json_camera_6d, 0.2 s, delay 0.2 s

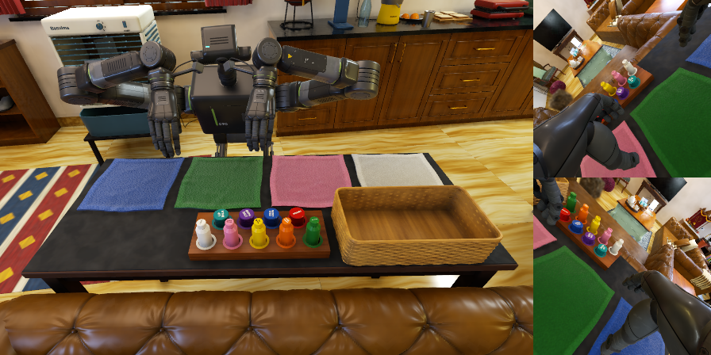R -254 -106 788, 2 77 64, 16 62 -76, 96, tips 15 -12 123, 21 106 124, 4 106 126, -12 107 122, -28 104 102. L -29 -111 785, 2 77 64, 18 -63 75, 70, tips 15 -4 124, 21 -89 125, 4 -89 125, -12 -90 121, -28 -92 108. Base. Camera 572, -2 -77 -64
{"right": {"position": [-0.254, -0.106, 0.788], "rotation": [0.986, -0.120, 0.115, 0.165, 0.624, -0.763], "gripper": 0.096, "thumb": [0.015, -0.012, 0.123], "index": [0.021, 0.106, 0.124], "middle": [0.004, 0.106, 0.126], "ring": [-0.012, 0.107, 0.122], "little": [-0.028, 0.104, 0.102]}, "left": {"position": [-0.029, -0.111, 0.785], "rotation": [-0.984, -0.098, 0.149, 0.177, -0.631, 0.755], "gripper": 0.070, "thumb": [0.015, -0.004, 0.124], "index": [0.021, -0.089, 0.125], "middle": [0.004, -0.089, 0.125], "ring": [-0.012, -0.090, 0.121], "little": [-0.028, -0.092, 0.108]}, "base": [0.000, 0.000, 0.000]}

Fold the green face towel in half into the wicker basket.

{"right": {"position": [-0.251, -0.092, 0.800], "rotation": [0.986, -0.119, 0.115, 0.165, 0.626, -0.763], "gripper": 0.087, "thumb": [0.015, -0.003, 0.124], "index": [0.021, 0.096, 0.125], "middle": [0.004, 0.098, 0.125], "ring": [-0.012, 0.099, 0.122], "little": [-0.028, 0.098, 0.106]}, "left": {"position": [-0.032, -0.097, 0.797], "rotation": [-0.984, -0.097, 0.149, 0.177, -0.631, 0.755], "gripper": 0.061, "thumb": [0.015, -0.012, 0.124], "index": [0.021, -0.085, 0.125], "middle": [0.004, -0.087, 0.125], "ring": [-0.012, -0.085, 0.121], "little": [-0.028, -0.089, 0.109]}, "base": [0.000, 0.000, 0.000]}
